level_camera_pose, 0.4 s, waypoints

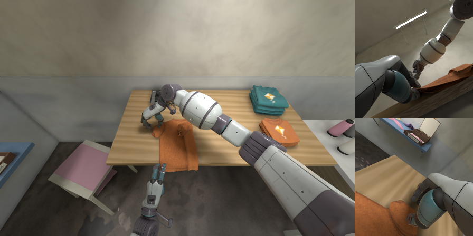R -139 635 510, 1 100 0, -100 1 -9, 36, tips 21 30 153, 30 86 154, 6 86 155. L -77 666 273, 14 18 98, -2 98 -17, 0, tips 22 -45 154, 32 -63 155, 6 -57 153. Base. Head 0 48. Camera 672, 0 74 67, 100 0 0
R465659378501600500400501491036t500500500i500500500m500500500 L481666318514518598498598483000t500500500i500500500m500500500 B500500500 E500500

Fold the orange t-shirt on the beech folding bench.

R465661377 Lt503468487i496522490m501506497
